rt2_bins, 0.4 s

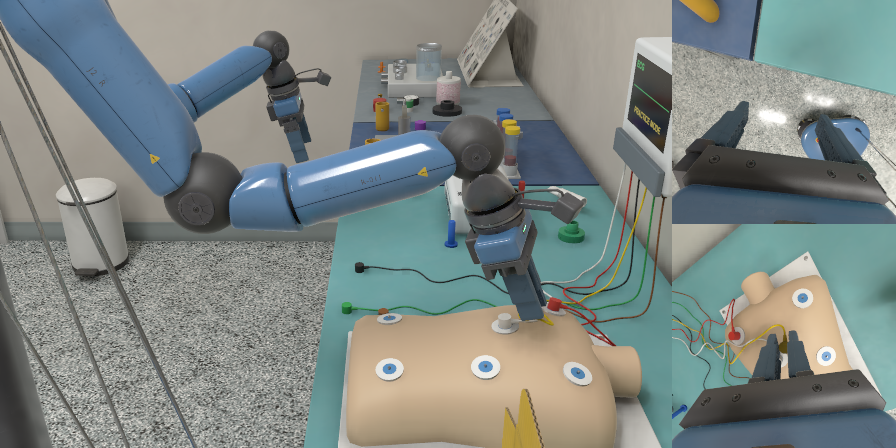R 638 -390 153, 35 -15 -92, -60 -80 -10, 16. L 504 376 124, 24 -1 -97, -27 -96 -6, 94. Base. Camera 227 -1056 633, 21 88 -43, 97 -25 -3

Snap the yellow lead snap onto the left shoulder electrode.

0 142 82 120 130 130 120 255 128 128 128 128 128 128 0 128 128 128
